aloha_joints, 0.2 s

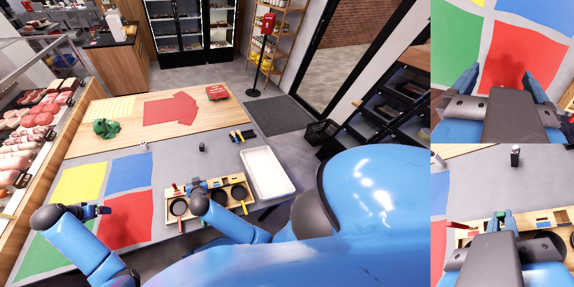R joints -43 -13 124 -36 -77 48, 442 -53 138, 75 -9 -65, -13 -99 -1, 15. L joints 32 6 114 8 -107 -29, 451 412 118, 26 0 -97, 0 -100 0, 94. Torso joints 699. Base. Camera 102 -28 820, 60 -23 -77, -36 -93 0
[0.559, 0.108, 1.989, 0.142, -1.868, -0.498, 1.00, -0.754, -0.221, 2.168, -0.637, -1.352, 0.834, 0.16, 0.699, 0.000, 0.000, 0.000]

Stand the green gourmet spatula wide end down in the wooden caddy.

[0.559, 0.108, 1.990, 0.142, -1.868, -0.498, 1.00, -0.757, -0.226, 2.155, -0.641, -1.339, 0.847, 0.00, 0.699, 0.000, 0.000, 0.000]
